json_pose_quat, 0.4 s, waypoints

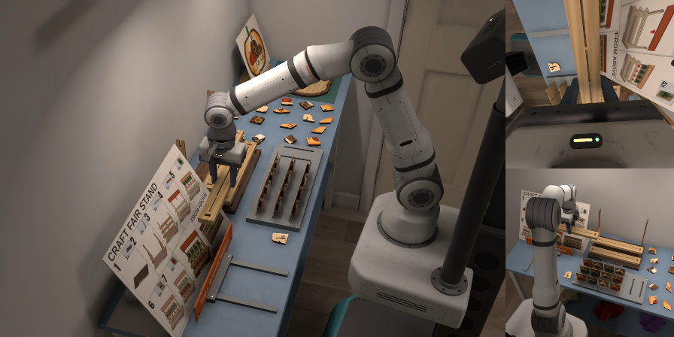R 530 170 994, 0 -1 -100, 99 13 0, 41. Camera 1 1181 2010, 31 -69 -65, -92 -40 -1
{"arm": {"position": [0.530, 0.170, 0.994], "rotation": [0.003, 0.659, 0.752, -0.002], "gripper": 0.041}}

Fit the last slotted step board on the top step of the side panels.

{"arm": {"position": [0.611, 0.053, 1.041], "rotation": [0.005, 0.660, 0.752, -0.003], "gripper": 0.031}}
